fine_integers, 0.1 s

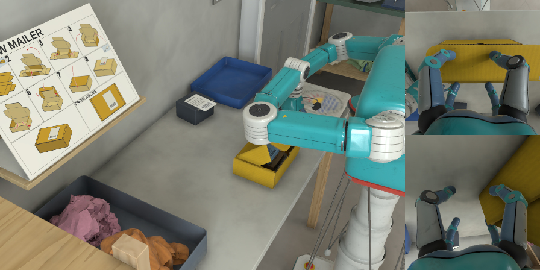R 460 -127 847, 23 32 -92, 31 87 39, 80, tips 0 -47 123, 46 0 123, 0 47 123, -47 0 123. L 346 8 975, 0 1 -100, -64 77 0, 80, tips 0 47 123, 47 0 124, 0 -47 123, -46 0 123. Base. Camera 49 1289 1868, 35 -73 -59, -90 -44 1
45953,-12742,84701,5263,28660,5499,7976,0,-4662,12321,4606,0,12314,0,4654,12326,-4681,0,12341,34633,849,97467,-10669,29482,108,7997,0,4665,12309,4673,0,12370,0,-4672,12332,-4618,0,12303,0,0,0

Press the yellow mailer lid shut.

45965,-12736,84702,5262,28658,5498,7977,0,-4703,12334,4641,0,12315,0,4610,12367,-4635,0,12361,34733,857,97051,-10495,29001,-269,7970,0,4680,12308,4684,0,12329,0,-4559,12334,-4684,0,12294,2,-3,3
